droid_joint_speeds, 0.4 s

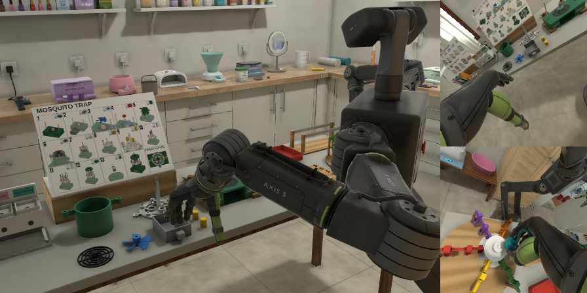R joints 31 103 -47 66 123 -115 -152, 182 -629 164, -1 0 -100, -50 86 0, 27, tips 15 27 124, 21 69 125, 4 69 125, -13 64 122, -28 66 110. L joints 94 117 -77 122 107 -69 -15, 287 451 220, 0 0 -100, -94 35 0, 96, tips 15 12 123, 21 -106 124, 4 -106 125, -13 -107 122, -28 -104 102. Torso joints 351. Base. Camera -113 1055 646, 47 -82 -33, -87 -49 -2

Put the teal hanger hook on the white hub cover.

[0.00, -0.02, -0.08, 0.01, -0.02, 0.07, -0.08, 0.87, -0.003, 0.001, -0.001, 0.000, 0.000, 0.000, 0.000, 0.000, 0.000, 0.000, 0.000, 0.000, 0.000, 0.000, 0.000, 0.00, 0.00, 0.00, 0.00, 0.00, 0.00, 0.00, 0.00, 0.000, 0.000, 0.000, 0.000, 0.000, 0.000, 0.000, 0.000, 0.000, 0.000, 0.000, 0.000, 0.000, 0.000, 0.000, 0.000, 0.000, 0.000, 0.000]
